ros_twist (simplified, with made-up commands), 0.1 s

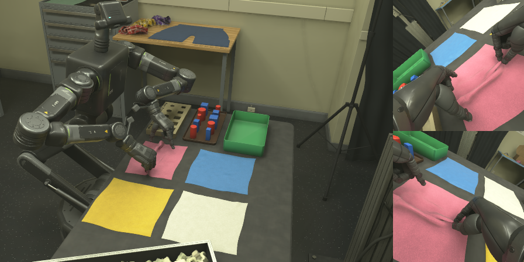R 363 -264 16, 3 26 -96, 100 0 3, 0, tips 15 36 126, 17 50 125, 6 45 63, -10 43 56, -22 42 51. L 365 -106 35, -1 -14 -99, -97 23 -2, 71, tips 15 13 123, 16 -104 124, 6 -42 76, -10 -40 67, -21 -38 62. Base. Camera 812 -1431 932, -19 84 -51, 97 24 4

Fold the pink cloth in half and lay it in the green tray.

right_twist: {linear: {x: 0.000, y: 0.000, z: 0.000}, angular: {x: 0.00, y: 0.00, z: 0.00}}
right_gripper: {position: 0.000}
right_thumb: {thumb_x: 0.000, thumb_y: 0.000, thumb_z: 0.000}
right_index: {index_x: 0.000, index_y: 0.000, index_z: 0.000}
right_middle: {middle_x: 0.000, middle_y: 0.000, middle_z: 0.000}
right_ring: {ring_x: 0.000, ring_y: 0.000, ring_z: 0.000}
right_little: {little_x: 0.000, little_y: 0.000, little_z: 0.000}
left_twist: {linear: {x: 0.000, y: 0.000, z: 0.000}, angular: {x: 0.00, y: 0.00, z: 0.00}}
left_gripper: {position: 0.071}
left_thumb: {thumb_x: 0.000, thumb_y: 0.000, thumb_z: 0.000}
left_index: {index_x: 0.000, index_y: 0.000, index_z: 0.000}
left_middle: {middle_x: 0.000, middle_y: 0.000, middle_z: 0.000}
left_ring: {ring_x: 0.000, ring_y: 0.000, ring_z: 0.000}
left_little: {little_x: 0.000, little_y: 0.000, little_z: 0.000}
cmd_vel: {linear: {x: 0.000, y: 0.000}, angular: {z: 0.00}}
